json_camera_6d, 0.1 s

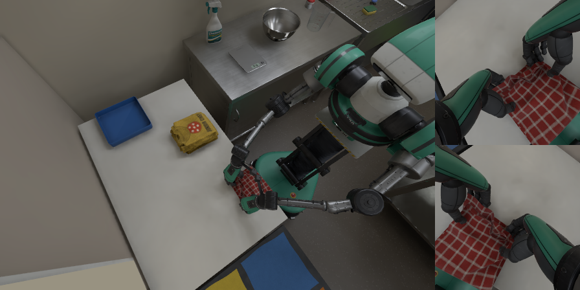R 107 181 1101, 38 35 86, -73 68 4, 28, tips 15 25 124, 21 69 125, 4 68 125, -12 69 121, -28 70 110. L 161 269 1064, 23 10 97, 91 -38 -18, 29, tips 15 -25 124, 21 -68 126, 4 -69 125, -13 -69 122, -27 -70 109. Base. Camera 1916, 5 -43 -90
{"right": {"position": [0.107, 0.181, 1.101], "rotation": [0.570, 0.639, -0.516, -0.728, 0.684, 0.042], "gripper": 0.028, "thumb": [0.015, 0.025, 0.124], "index": [0.021, 0.069, 0.125], "middle": [0.004, 0.068, 0.125], "ring": [-0.012, 0.069, 0.121], "little": [-0.028, 0.070, 0.110]}, "left": {"position": [0.161, 0.269, 1.064], "rotation": [-0.347, -0.921, 0.175, 0.909, -0.377, -0.177], "gripper": 0.029, "thumb": [0.015, -0.025, 0.124], "index": [0.021, -0.068, 0.126], "middle": [0.004, -0.069, 0.125], "ring": [-0.013, -0.069, 0.122], "little": [-0.027, -0.070, 0.109]}, "base": [0.000, 0.000, 0.000]}

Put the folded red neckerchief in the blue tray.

{"right": {"position": [0.103, 0.183, 1.100], "rotation": [0.577, 0.632, -0.518, -0.736, 0.677, 0.006], "gripper": 0.029, "thumb": [0.015, 0.025, 0.124], "index": [0.021, 0.068, 0.125], "middle": [0.004, 0.068, 0.125], "ring": [-0.012, 0.069, 0.121], "little": [-0.028, 0.071, 0.110]}, "left": {"position": [0.156, 0.272, 1.063], "rotation": [-0.341, -0.924, 0.174, 0.917, -0.368, -0.153], "gripper": 0.029, "thumb": [0.015, -0.024, 0.124], "index": [0.021, -0.068, 0.126], "middle": [0.004, -0.069, 0.126], "ring": [-0.013, -0.068, 0.122], "little": [-0.027, -0.070, 0.109]}, "base": [0.000, 0.000, 0.000]}
